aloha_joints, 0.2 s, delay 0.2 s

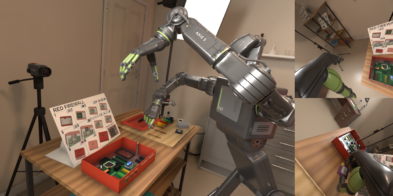R joints 93 80 -112 122 86 -35 -25, 399 -269 114, 15 -8 -99, 48 88 0, 19, tips 17 23 106, 17 70 107, 6 44 67, -10 42 59, -22 40 54. L joints 111 23 -69 72 71 -98 45, 578 120 478, 0 0 -100, -100 0 0, 96, tips 15 12 123, 21 -106 124, 4 -106 125, -13 -107 122, -28 -104 102. Torso joints 444. Base. Camera 708 723 568, -25 -93 -25, -97 23 11
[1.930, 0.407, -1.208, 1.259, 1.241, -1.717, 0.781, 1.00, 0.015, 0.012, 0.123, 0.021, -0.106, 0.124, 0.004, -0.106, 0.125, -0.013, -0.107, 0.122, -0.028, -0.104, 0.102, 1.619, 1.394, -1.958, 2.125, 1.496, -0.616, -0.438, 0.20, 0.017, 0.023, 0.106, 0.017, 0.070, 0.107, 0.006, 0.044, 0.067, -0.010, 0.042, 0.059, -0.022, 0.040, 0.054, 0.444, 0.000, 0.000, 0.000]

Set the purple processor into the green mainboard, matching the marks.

[1.930, 0.408, -1.207, 1.265, 1.241, -1.718, 0.784, 1.00, 0.015, 0.012, 0.123, 0.021, -0.106, 0.124, 0.004, -0.106, 0.125, -0.013, -0.107, 0.122, -0.028, -0.104, 0.102, 1.628, 1.009, -1.956, 1.888, 1.404, -0.570, -0.139, 0.04, 0.017, 0.025, 0.105, 0.017, 0.065, 0.106, 0.006, 0.044, 0.065, -0.011, 0.042, 0.058, -0.022, 0.041, 0.052, 0.444, 0.000, 0.000, 0.000]
